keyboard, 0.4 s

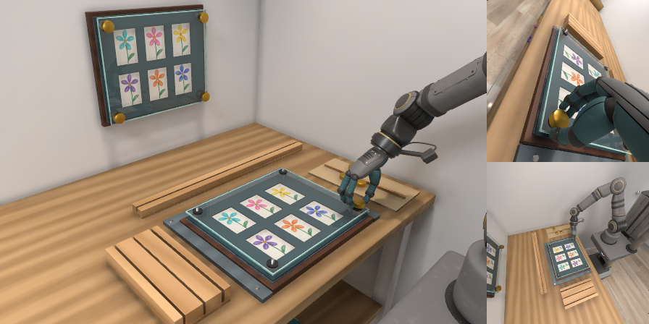R 253 456 725, -1 100 1, -95 -1 -32, 25, tips 12 19 104, 20 57 105, 5 55 105. Base. Camera 511, 1 45 89, 100 -2 0

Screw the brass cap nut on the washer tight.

> a1 q43 index 0 -2 0
